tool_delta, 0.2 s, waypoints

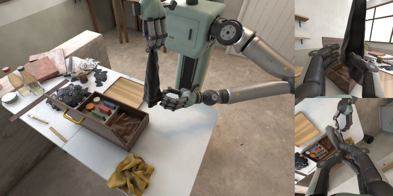R 7 282 492, 5 95 -30, 54 -28 -80, 0, tips 0 -4 144, 23 0 145, 0 12 149, -23 0 145. L 49 505 458, -95 -25 -18, -19 1 98, 22, tips 0 21 145, 23 -19 147, 0 -19 147, -23 -19 147. Base. Camera 729, -3 74 67, 100 4 0

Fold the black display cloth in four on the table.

R500500500500500500501t500508496i500500500m500489495r500501500 L501498502500500500494t500496500i500505500m500504500r500504500
